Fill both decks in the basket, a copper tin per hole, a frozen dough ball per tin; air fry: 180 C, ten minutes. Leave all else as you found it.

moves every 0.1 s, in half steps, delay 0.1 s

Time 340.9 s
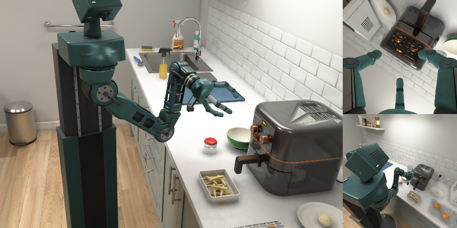C526 R560637556585549484510514598090t500447652i546527652m454527652e497675574

hold
hold
hold
hold
hold
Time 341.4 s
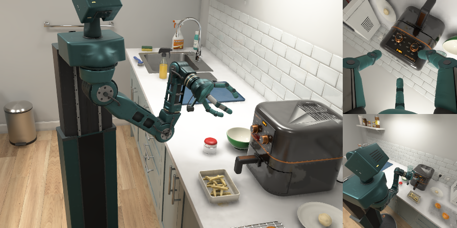C526 R560637556585549484510514598090t500447652i546527652m454527652e497675574

hold
hold
hold
hold
hold
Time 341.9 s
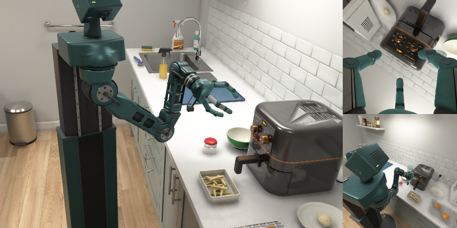C526 R560637556585549484510514598090t500447652i546527652m454527652e497675574

hold
hold
hold
hold
hold
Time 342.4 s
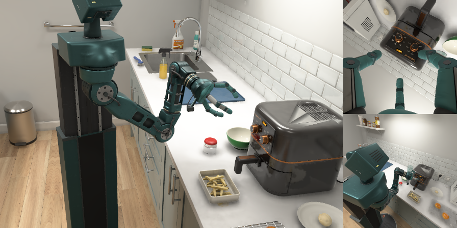C526 R560637556585549484510514598090t500447652i546527652m454527652e497675574

hold
hold
hold
hold
hold
